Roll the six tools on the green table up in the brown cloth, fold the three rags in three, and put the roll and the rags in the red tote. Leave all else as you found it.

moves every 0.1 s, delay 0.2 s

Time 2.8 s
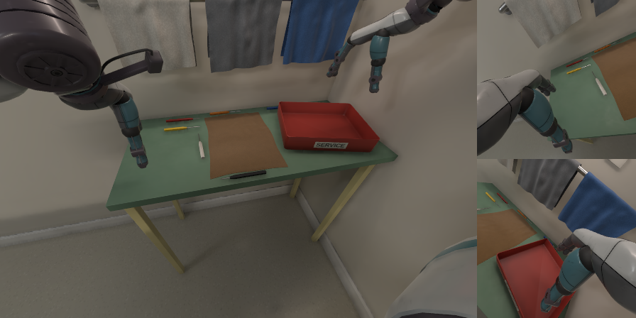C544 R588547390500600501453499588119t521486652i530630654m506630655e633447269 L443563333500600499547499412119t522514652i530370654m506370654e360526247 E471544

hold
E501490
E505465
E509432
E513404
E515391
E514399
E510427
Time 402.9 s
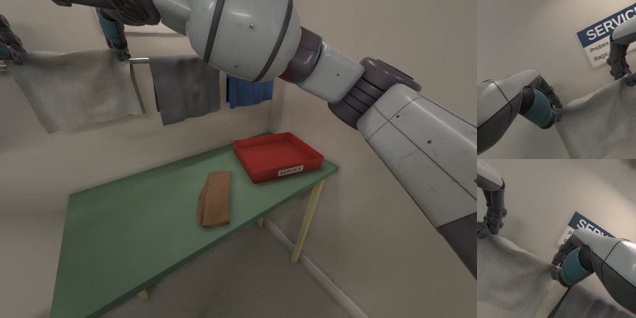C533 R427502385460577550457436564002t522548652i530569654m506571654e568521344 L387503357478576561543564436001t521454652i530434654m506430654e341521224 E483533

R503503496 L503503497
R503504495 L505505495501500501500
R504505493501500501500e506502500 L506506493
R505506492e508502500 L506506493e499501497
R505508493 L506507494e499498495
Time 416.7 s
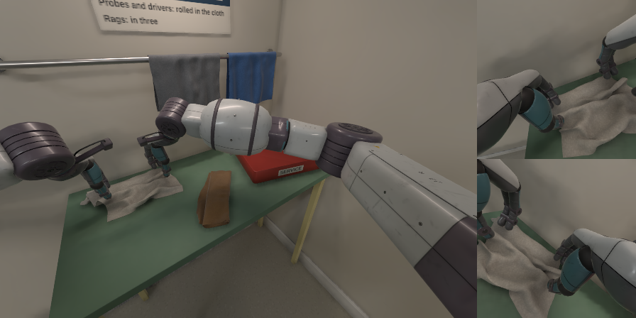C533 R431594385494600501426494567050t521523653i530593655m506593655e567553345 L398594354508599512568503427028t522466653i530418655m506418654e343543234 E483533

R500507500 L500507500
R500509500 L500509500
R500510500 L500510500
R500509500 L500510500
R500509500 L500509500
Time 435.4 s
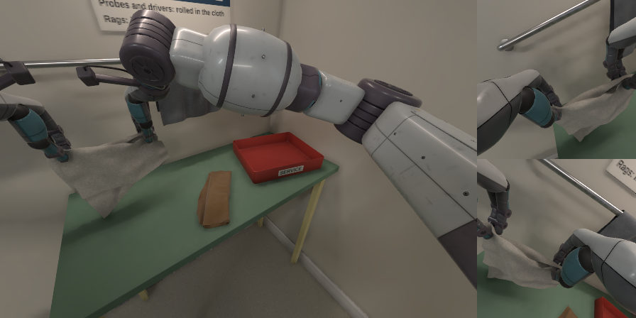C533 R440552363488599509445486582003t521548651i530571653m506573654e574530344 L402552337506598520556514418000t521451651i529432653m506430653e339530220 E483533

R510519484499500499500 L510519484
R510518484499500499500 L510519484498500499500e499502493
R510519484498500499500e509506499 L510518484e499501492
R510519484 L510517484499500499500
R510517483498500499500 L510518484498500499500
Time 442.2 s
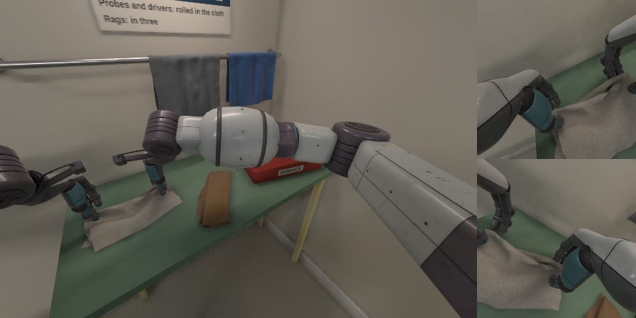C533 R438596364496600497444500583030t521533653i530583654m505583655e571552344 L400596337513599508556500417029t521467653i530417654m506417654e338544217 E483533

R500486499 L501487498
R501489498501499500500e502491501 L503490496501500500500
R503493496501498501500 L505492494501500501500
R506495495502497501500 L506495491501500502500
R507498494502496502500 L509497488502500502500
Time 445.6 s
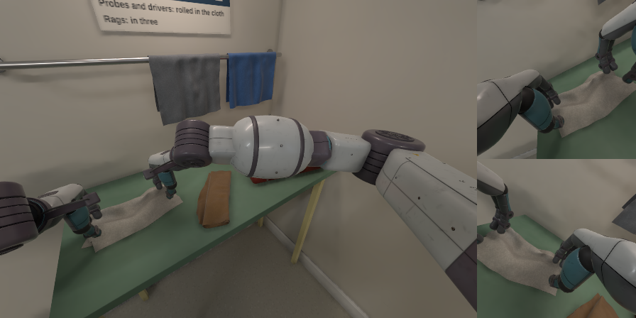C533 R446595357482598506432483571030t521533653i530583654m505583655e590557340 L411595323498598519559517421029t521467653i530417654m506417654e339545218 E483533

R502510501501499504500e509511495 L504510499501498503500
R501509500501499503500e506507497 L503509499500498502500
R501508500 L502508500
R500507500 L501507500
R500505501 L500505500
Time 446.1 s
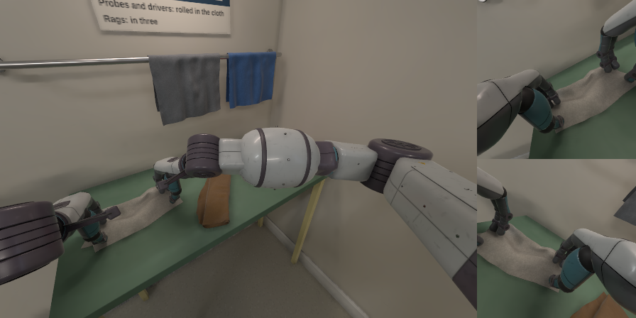C533 R447599357476597507431478569030t521533653i530583654m505583655e594561338 L412600322492597521561522424029t521467653i530417654m506417654e340547223 E483533

R500504500 L500505500
R501503499 L500503499
R501502499 L501502499
R502502498 L502502498t500501500
R503502497499500499500 L503502497
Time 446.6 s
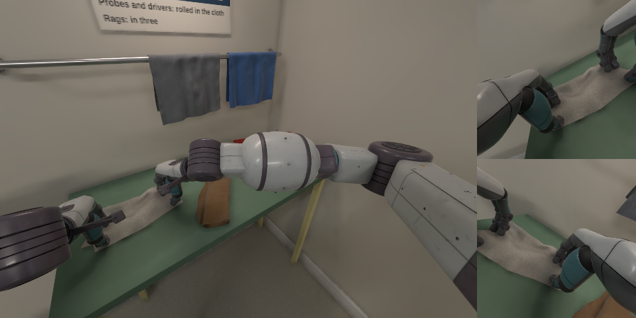C533 R447601357476597507431478569029t521534653i530583654m505583655e594562338 L413602322492597521561522424029t521466653i530417654m506417654e340548223 E483533

R504502496 L504502496499500499500
R505502495499500499500t500497501 L505501495t500504501
R505502495499500499500t500496501 L506501494498500499500
R505502495499500499500 L506501494t500505501
R505502495498500498500t499495501 L505502495498500499500
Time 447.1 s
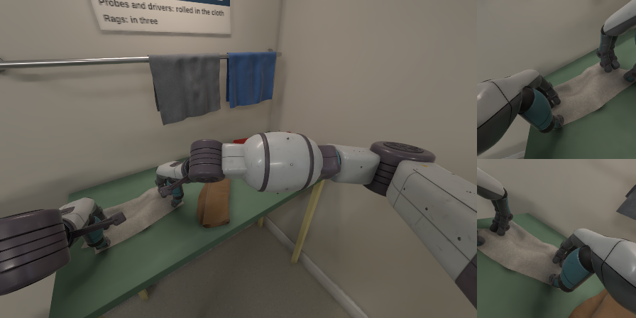C533 R449602355477597506431479569027t522535653i530583654m505583655e595562338 L415602320493598520562520424028t521465653i530417654m506417654e340548224 E483533

R505502495t499494501 L504502496
R504502496498500498500 L504502496498500498500t500505501
R504503496497500497500 L504502496497500497500
R502503497497500496500 L503503497496500497500
R501503498496500496500 L502503499495501497500
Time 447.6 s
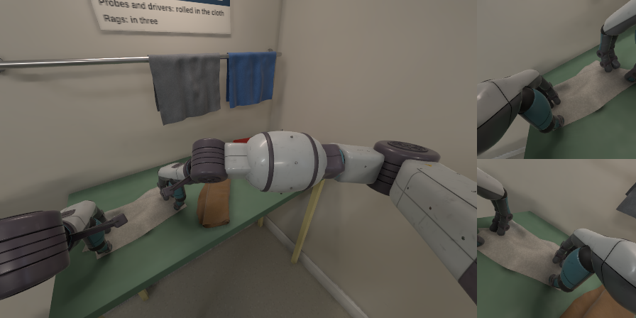C533 R451602353479598503430483570029t522533653i530583654m505583655e596561337 L417602318495598518562517424029t522466653i530417654m506417654e340548224 E483533

R501504499496500496500 L501503499495501496500e501494500
R501504499496500496500t500496501 L501503499495500496500t499505501
R501503499496500496500 L501503499496500497500
R501503500497500497500 L501503500497500498500
L500503500498500498500i499499501
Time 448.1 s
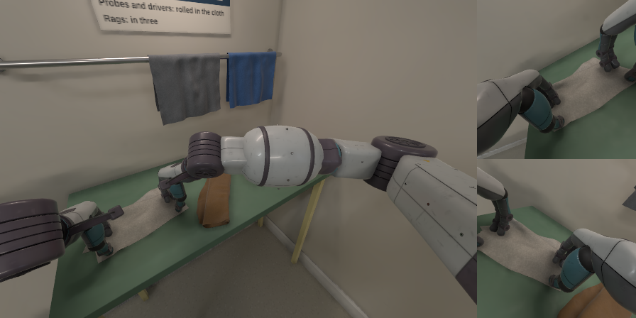C533 R452602351487599496430493571030t521532653i530583654m505583655e593558339 L418603316501600509563506422031t521468654i530418654m506417654e340546224 E483533

R500503500 Lt500502500
Rt499498500
Lt500501499i500499500m499499501
Lt500500499
hold
Rt499499500 Lt500498500
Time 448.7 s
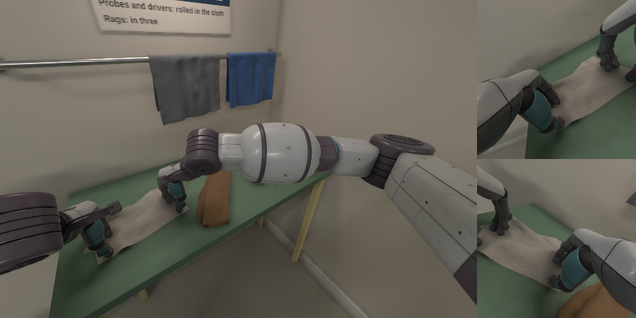C533 R452602351489599494429496571031t522532653i530583654m505583655e593557339 L418603316503600507563504422032t521470653i529417655m505417654e340546224 E483533

Lt500497500i500502499m501500500
Rm500499500 Lt501494499i500505499m500501500
Rt499501500 Lt501491498i500507498m500503499
Rt500506499i500497499m501498499 Lt501491498i500507499m500504500
Rt501510498i500494499m501497499 Lt500493499m500503500
Rt501512498i500494499m500496499 Li500503499m500502500
R499502500500500500500t500508498i500495499 Lt500496499i500503499m500502500
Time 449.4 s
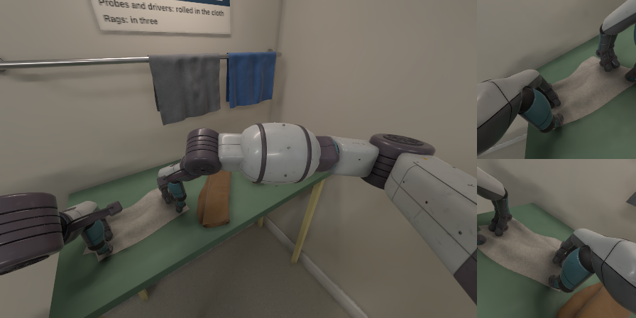C533 R453603351489599494429496571026t522535653i530581654m506581654e593558339 L418603316503600507563504422016t522459651i529424653m506421653e340546224 E483533

R499501500t500505499m500497500 L499502501m500502500
Rt500503500i500497500 Li500503500m500502500
Rt500503500m500498500 L499502501t500498500
Ri500497500m500498500 L499502501m500501501
R499501501t500503499i500497499m500497500 L499501501t500498500i500501500m500501501
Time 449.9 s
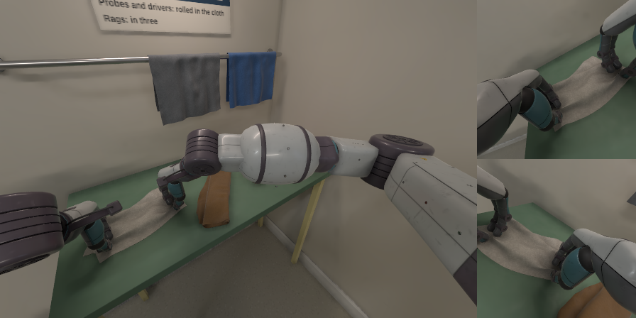C533 R452603351489599494429496571010t523546651i530575653m506577653e593558339 L418603316503600507563504422008t523455650i529428652m506424652e340546224 E483533

Rt500503499i500497499m500497500 L499501501t500498500i500502500m500501501
Ri500497500 L498502502t500498500m500502501
Rt500502500 Lt500498500i500502500m500502500
Rm500499500 L499502501t500497500i500502500
R499501501t500502500i500498499m500498500 L499502501i500503500m500501501
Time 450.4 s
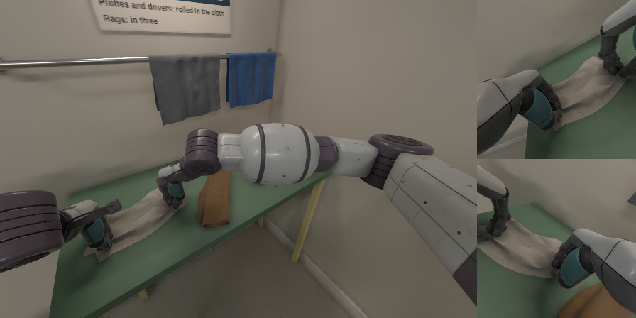C533 R452603351489599494429496571003t523549650i530571653m506573653e593558339 L417603317503600507563504422004t523453651i529430653m506427653e340546224 E483533

Rt500502500 L499502501t500497499
Rt500503500i500498500m500498500 L499502501t500496499i500503500m500502501
Ri500498500 L499502502t500495499i500503499
Rt500503499m500498500 Lm500501500
R499501501t500504499i500497499m500497500e499495501 L499502501t500495499i500504499m500501500
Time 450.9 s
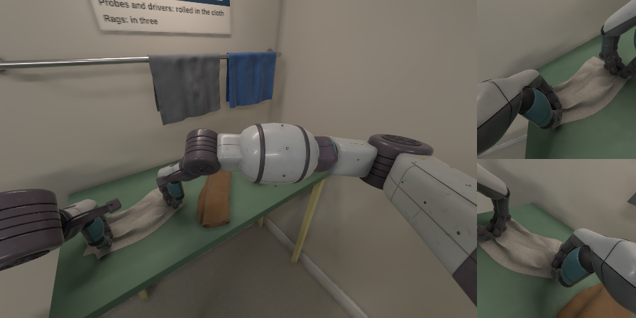C533 R452603351489599494429496571000t523550651i530570653m506571653e592558339 L417603318503600507563504422000t523452651i529432653m506430653e340546224 E483533

Re499495501
hold
Rt500504499i500497500 Lt500494498i500505498m500501500
hold
Rm500498499
Rt500505498i500496498m500497499
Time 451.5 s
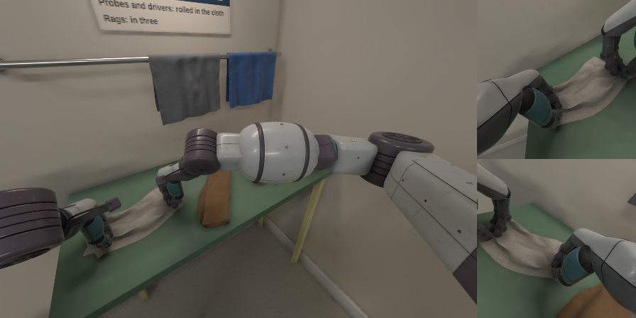C533 R452603352489599494429496571000t523551651i530568653m506569654e592556340 L417603318503600507563504422000t523451651i530432653m506432652e340546224 E483533

hold
Ri499497499
hold
hold
Rt500504499i500497499
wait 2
R500500501 L499500501
R500498502 L499498501
R499495502 L498495502
R498492502 L498492502
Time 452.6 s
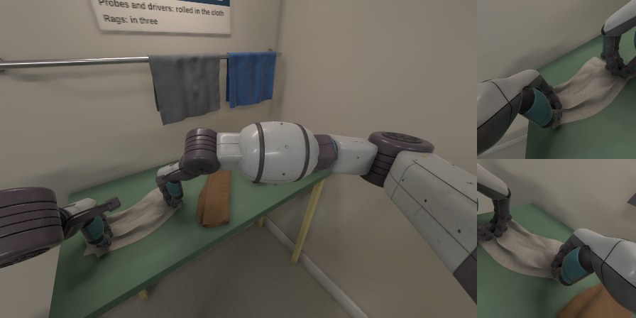C533 R452602352489599494429496571000t523552651i529567653m506569653e592556340 L417603318503600507563503422000t523451651i530432653m506432652e340546223 E483533

R498488503t500504499 L498489503m500501500
R498487503i500497499m500499500 L498487503
R498487504 L498486503
R498488503i500496499m500499500 L498487503
R498489503 L498490503
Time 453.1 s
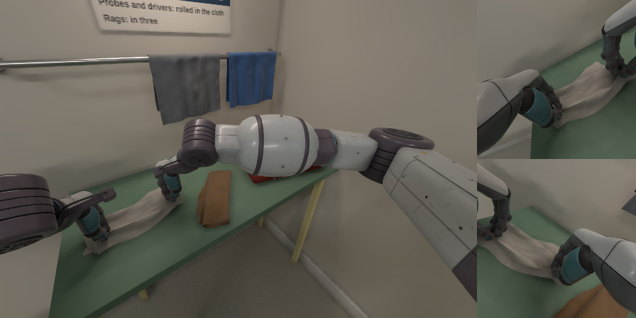C533 R451597353489599494429496571000t522553651i530567653m506567653e591554340 L416597320503600507563503422000t523451651i530432653m506432653e340544223 E483533

R499492502t501505499m500499500 L499493502
R499496502 L499495501
R500498501i500495498
Rm500498499
hold
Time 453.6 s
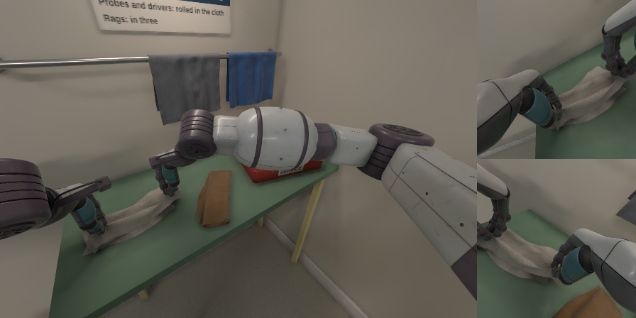C533 R450593354489599494429496571000t522553651i530567653m506566653e590552341 L415593320503600507563503422000t523451651i530432653m506432653e340543223 E483533

Rt501505498
hold
L500500501
R499498500 L500498501
R499495501 L499495502e500494500
R498490503 L498490503
R497487504 L497487504
R497484505 L497484504
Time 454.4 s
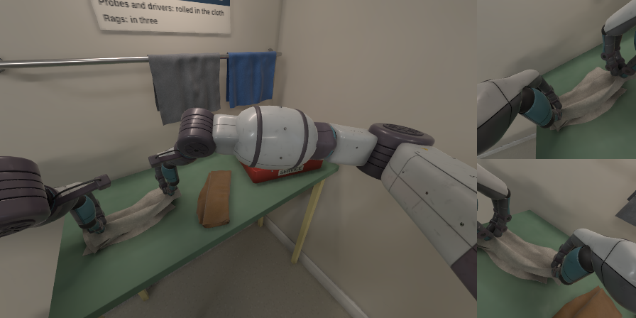C533 R450592355489599494429496571000t522553651i530567653m506566653e590551341 L415592321503600507563503422000t523451651i530432653m506432653e340542224 E483533

R496481506 L496481506
R496479506 L496479506
R496480505e493486503 L496479506
R496482505 L496481505e500490501
R497484505 L497484505
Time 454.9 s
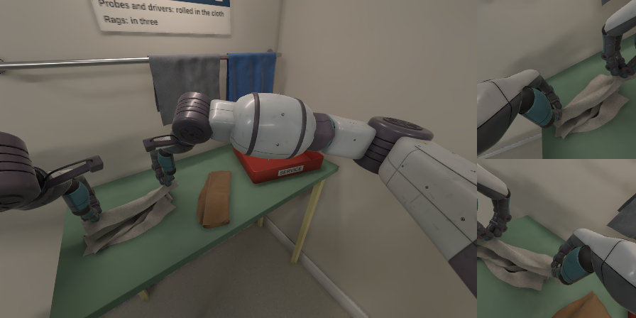C533 R448583357489599494429496571000t522553651i530567653m506566653e587546342 L413583324504600507563503422000t523451651i530432653m506432653e340539225 E483533

R498487504 L498487504
R498492503 L499493502
R499495502 L499496501
hold
R500500500
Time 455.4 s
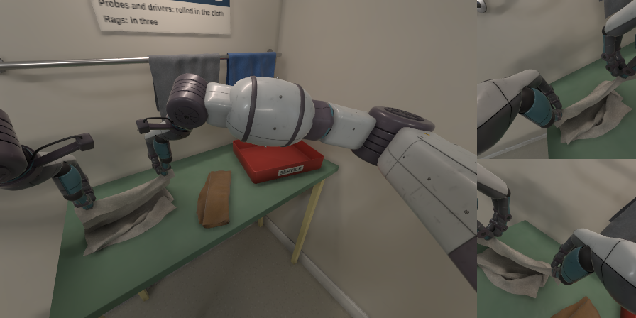C533 R447576359489599494429496571000t522553651i530567653m506566653e586543342 L412576326503600507563503422000t522451651i530432653m506432653e340536225 E483533

hold
hold
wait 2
R500497500 L500497500
R500494500 L500494501
R500489500501501500500 L500489501501500500500
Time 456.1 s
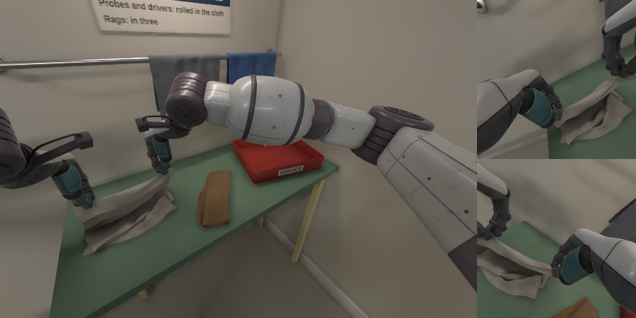C533 R447576359489599494429496571000t522553651i530567653m506566653e586543342 L412576326503600507563503422000t522451651i530432653m506432653e340536225 E483533

R500485500502501500500 L499485501502499501500
R500480500502501500500 L499479501502499501500
R500476501502501501500 L499475502502500501500
R499471501503501501500e498483500 L499471503502500501500e500488503
R499468501503501501500e498480500 L499469502503499501500e502486502
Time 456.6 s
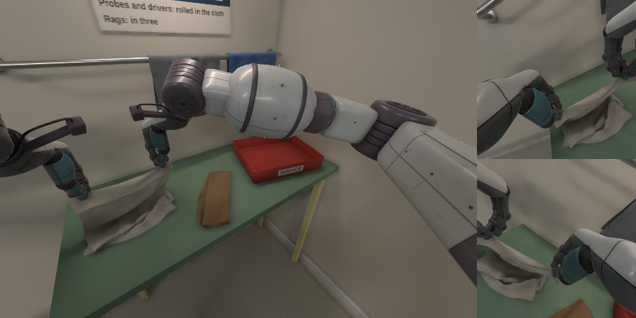C533 R447567360488599497431494572000t522553651i530567653m506566653e585539343 L411567327502599510563506423000t522451651i530432653m506432653e340533226 E483533

R500467501503502501500 L499467502503499501500e501487502
R500467501503502501500 L499467502503499501500e502489504
R500468501503502500500 L499468503503499501500e502488504
R499467502504502500500e497487500 L499468503503499501500e502487503
R500468502504501501500e497484499 L499468502503500501500
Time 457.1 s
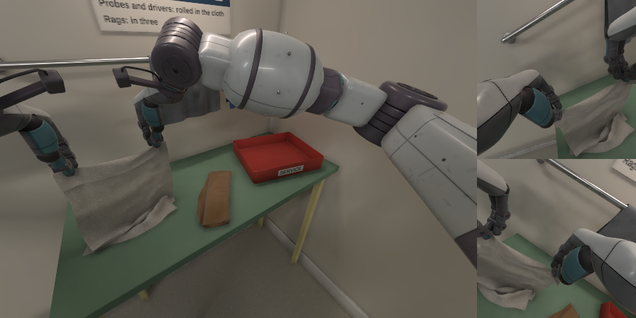C533 R446550361486599503433489573000t522553651i530567653m506566653e583529343 L410550328500599515564511424000t522451651i530432653m506432653e341527228 E483533

R500468501503501501500e499481498 L500467502503500501500
R502468501503502501500 L502468503502500502500
R503468502503502501500 L503467504503500502500
R506471503503502501500 L505470505
R508470504503502502500 L506470506503501501500
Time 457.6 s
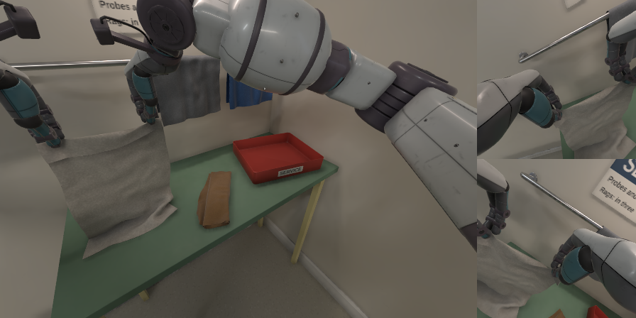C533 R447534362485598509435483574000t522553651i530567653m506566653e582521342 L411534330498598520564517425000t522451651i530432653m506432653e343521231 E483533

R510470504502502502500 L508471506503501502500
R511470504502502502500e508486495 L510471506503502502500e507484510
R512471504502502501500e508485495 L511471507502502502500
R513472505502502501500e509487495 L511471507502502502500
R514471506502502502500 L512472507502502502500
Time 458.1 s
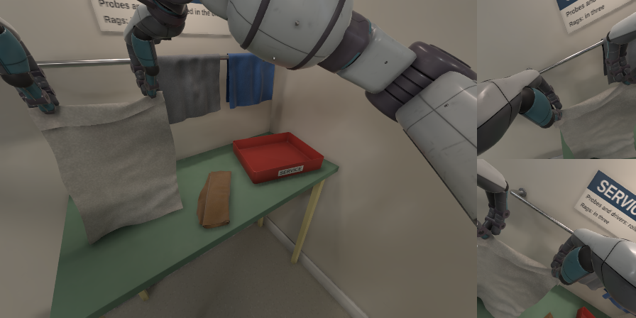C533 R452518364482597514439478576000t522553651i530567653m506566653e585513340 L415518333496597524562522424000t522451651i530432653m506432653e347512236 E483533

R515473506503502502500 L513474508502502502500
R518477506502502501500 L516476509502502502500
R522479508502502501500 L520479511502502501500
R527483510501503501500 L525483513502503501500
R531487511501503501500e524498492 L529487516501503501500e517486523
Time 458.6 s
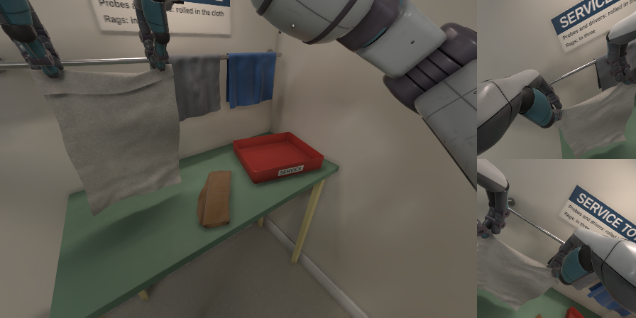C533 R461504367480596518442474577000t522553651i530567653m506566653e591509337 L423505338494596528558526423000t522451651i530432653m506432653e353505245 E483533

R536491513501503500500e528500490 L533490517501503501500e520485526
R539493514500503500500e529503490 L536493518501503500500e522487528
R541494515500503500500e530505489 L539495519501503500500e523488529
R541496516500504500500e530506488 L539497520500504500500e525489529
R542496516500504500500e529506488 L540496520500504500500e526490529
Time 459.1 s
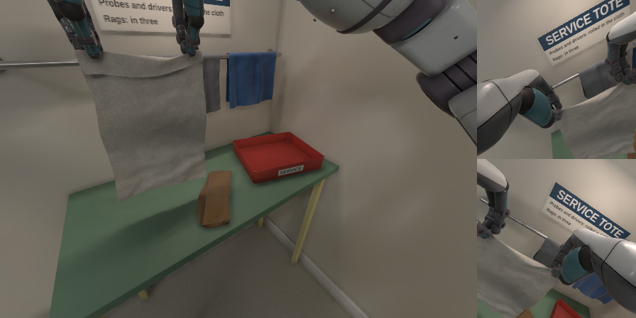C533 R479499374480596520446472580000t522553651i530567653m506566653e605510332 L440500347495595529554528420000t522451651i530432653m506432653e363498259 E483533

R542496515500504500500e528506487 L539496520501504500500e527491528
R542496515500503500500e527506487 L540495520501503500500e527492527
R542496515500503499500e525507487 L540497519500503500500e528491525
R543495516500504499500e524506487 L540496519500504499500e529491524
R542496515500504500500e524505486 L539496520501504499500e529493523
